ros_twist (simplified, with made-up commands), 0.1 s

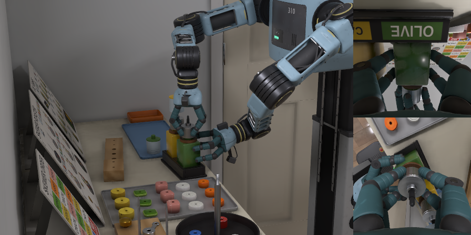R 457 22 960, 0 0 -100, 89 -45 0, 18, tips 20 -16 129, 19 17 130, -19 17 130, -19 -18 130. L 439 22 895, 97 1 -22, -1 100 0, 49, tips 19 33 130, 19 -33 131, -19 -32 131, -19 33 131. Base. Camera 1055 1569 1521, -33 -90 -30, -94 35 -2

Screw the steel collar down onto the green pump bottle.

right_twist: {linear: {x: -0.001, y: -0.004, z: 0.002}, angular: {x: 0.02, y: 0.04, z: -2.01}}
right_gripper: {position: 0.003}
right_thumb: {thumb_x: 0.000, thumb_y: 0.000, thumb_z: 0.000}
right_index: {index_x: 0.000, index_y: 0.000, index_z: 0.000}
right_middle: {middle_x: 0.000, middle_y: 0.000, middle_z: 0.000}
right_ring: {ring_x: 0.000, ring_y: 0.000, ring_z: 0.000}
left_twist: {linear: {x: 0.000, y: 0.000, z: 0.000}, angular: {x: 0.00, y: 0.00, z: 0.00}}
left_gripper: {position: 0.034}
left_thumb: {thumb_x: 0.000, thumb_y: 0.000, thumb_z: 0.000}
left_index: {index_x: 0.000, index_y: 0.000, index_z: 0.000}
left_middle: {middle_x: 0.000, middle_y: 0.000, middle_z: 0.000}
left_ring: {ring_x: 0.000, ring_y: 0.000, ring_z: 0.000}
cmd_vel: {linear: {x: 0.000, y: 0.000}, angular: {z: 0.00}}
